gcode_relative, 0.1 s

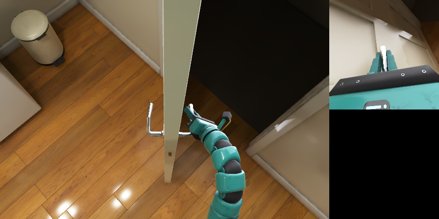R 741 -118 1014, 78 42 -47, -2 -73 -69, 16. Camera 382 -28 2007, 35 0 -94, 0 -100 0

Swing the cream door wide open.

G91 G1 X-0.6 Y5.4 Z0.1 A0.5 B0.2 C-0.4 S13.5
